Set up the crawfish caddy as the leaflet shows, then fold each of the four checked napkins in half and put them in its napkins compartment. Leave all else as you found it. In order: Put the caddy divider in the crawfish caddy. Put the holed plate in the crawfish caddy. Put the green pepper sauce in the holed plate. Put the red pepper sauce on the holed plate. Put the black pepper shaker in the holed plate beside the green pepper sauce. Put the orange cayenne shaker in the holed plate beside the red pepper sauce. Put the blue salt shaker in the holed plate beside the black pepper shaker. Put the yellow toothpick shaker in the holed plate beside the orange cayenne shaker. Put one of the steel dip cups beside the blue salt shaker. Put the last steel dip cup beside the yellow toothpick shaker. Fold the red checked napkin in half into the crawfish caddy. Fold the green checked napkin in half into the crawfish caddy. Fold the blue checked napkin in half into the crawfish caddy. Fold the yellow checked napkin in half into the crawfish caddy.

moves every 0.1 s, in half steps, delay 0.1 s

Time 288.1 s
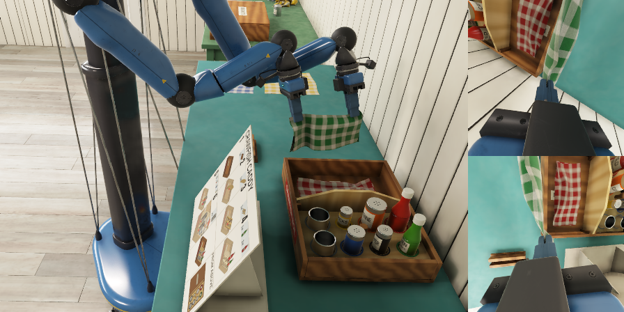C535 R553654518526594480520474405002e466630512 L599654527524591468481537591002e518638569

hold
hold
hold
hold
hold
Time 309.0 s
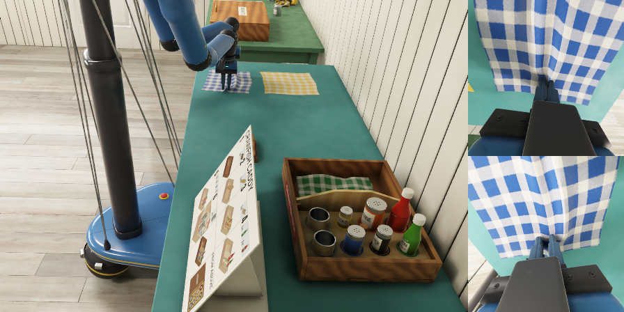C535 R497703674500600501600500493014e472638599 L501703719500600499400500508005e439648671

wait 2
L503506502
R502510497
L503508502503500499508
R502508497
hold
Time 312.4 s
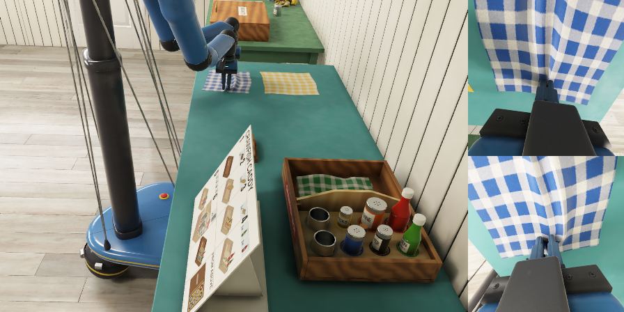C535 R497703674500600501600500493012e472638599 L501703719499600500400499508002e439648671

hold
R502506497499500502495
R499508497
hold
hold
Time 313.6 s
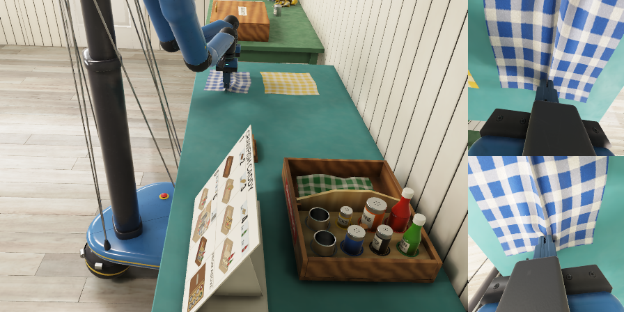C535 R498700674502600501600498492002e471639598 L502700720502600500400502507002e438648670

R498438496504500493500 L499434502503500490500
R500438500502500492500 L502434501503500490500
R505440503502502492500 L509438505504502489500
R510442506504504493500 L516440509504504489500
R516444509504506493500 L523442511504504489500
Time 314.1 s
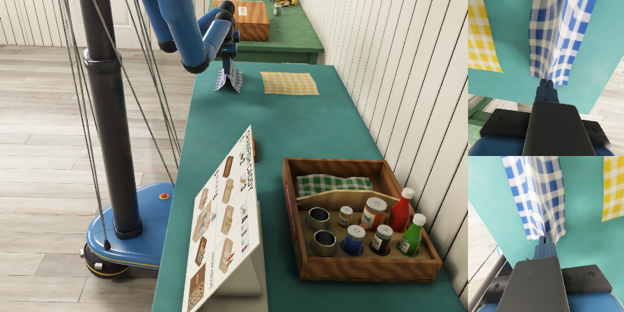C535 R498683674509599505599491491002e470640597 L503683720513599503401512508002e436648670

R521446512505508491500 L532444512504506489500
R524452514505508491500 L540448514504510489500
R528458516503510490500 L545454515505510487500
R530462520503512490500 L548460517504510486500
R530464520505512491500 L552462519503512488500
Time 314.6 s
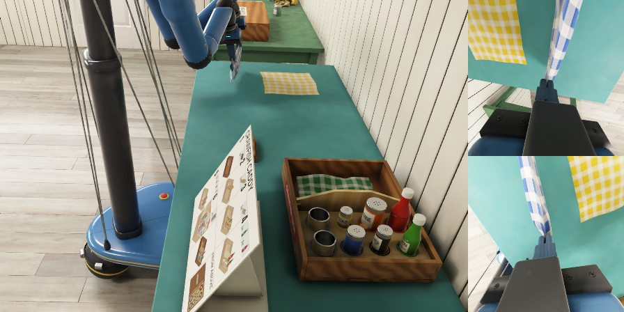C535 R505669679518598509597483482002e471637601 L513669723524597506404523517002e442646674

R532462521505512491500 L553464517503512488500
R533464519502512492500 L551462516504512486500
R530462520502512492500 L551462516504512486500
R528464519503512490500 L549464515503510488500
R523472516504510493500 L540470512502508489500
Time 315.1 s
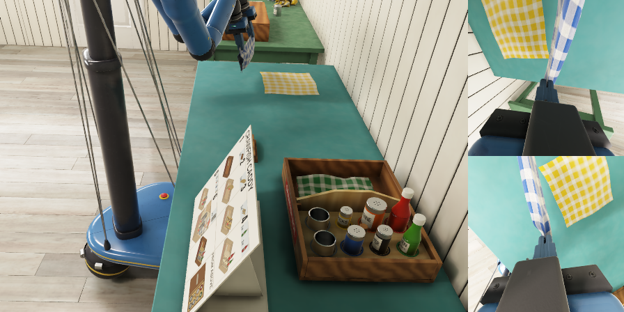C535 R514658684527596510593477470002e474632607 L528658728536593504410534528002e450641681

R516480512503506495500 L527478509502506492500
R509488505 L516488505
L504496500501502498500
hold
hold
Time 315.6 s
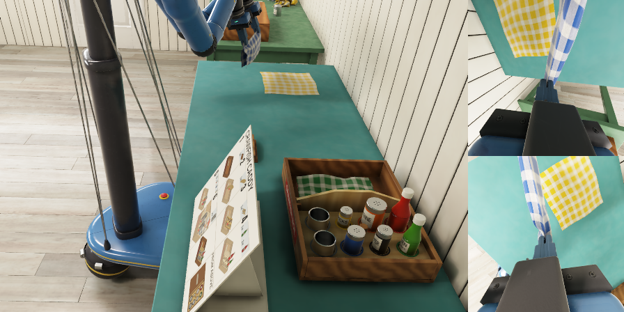C535 R517655687531595510591474466002e475629610 L533654729541591503413538532002e454638683

R500500500
hold
hold
hold
hold
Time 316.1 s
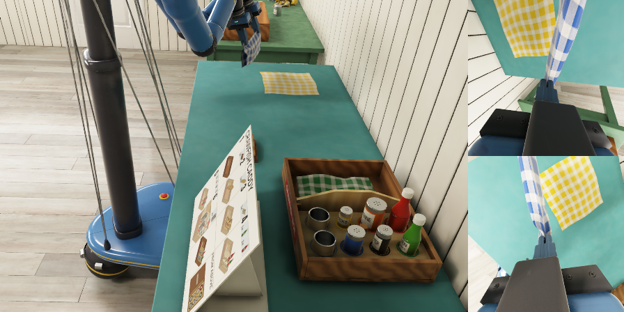C535 R517655687531595510591474466002e475629610 L533654729541591503413538532002e454638683

hold
hold
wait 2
B500499497
B499496488
B499492474
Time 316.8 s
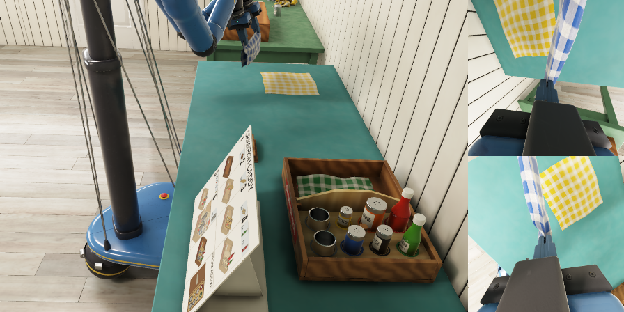C535 R518655686531595510591474466002e476629610 L534655729541591503413538533002e454638683

B498488460
B497485448
B496482439
B496480433
B496480430
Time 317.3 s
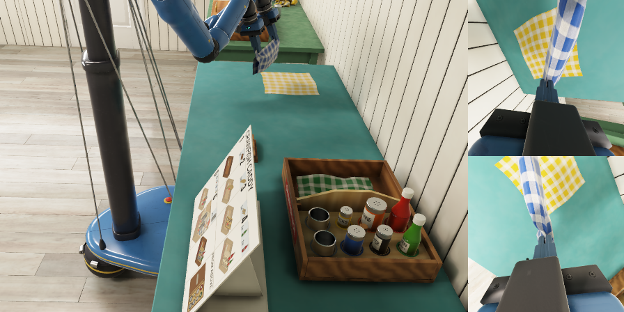C535 R532655661532595505584474452002e478629593 L555655701541591496420538547002e469638669

B496481431
B496482435
B496483443
B497486453
B498490464
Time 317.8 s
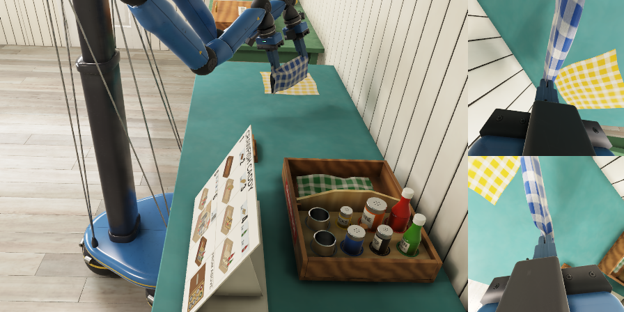C535 R546655619532595497569475432002e476629567 L578655652538591487434537565002e487638643

B499494478
B500497491
B502498490
B505495477
B507490463
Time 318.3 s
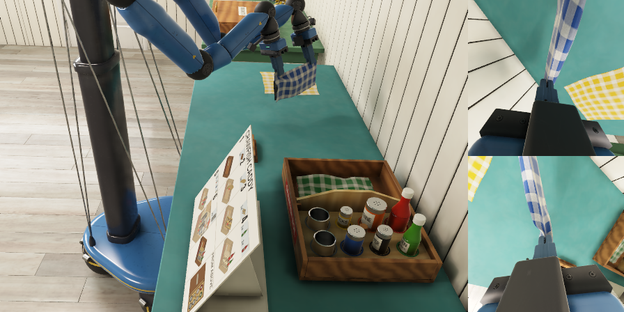C535 R548655605532595494563474426002e475629559 L583654635537591483440538571002e492638633

B509486452
B511484441
B512482434
B512481431
B512482431
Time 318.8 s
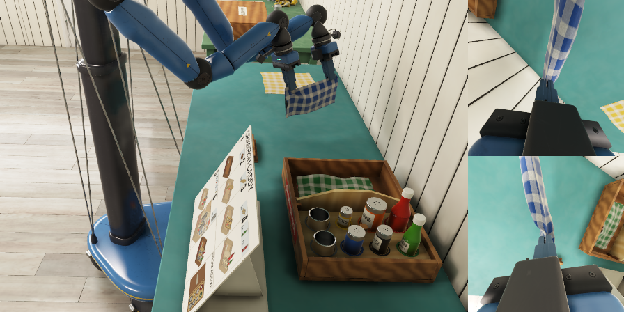C535 R556655569530595488547474415002e474629539 L596655591533591476455537581002e506638608

B512483433
B511484439
B510486447
B508489458
B505493472
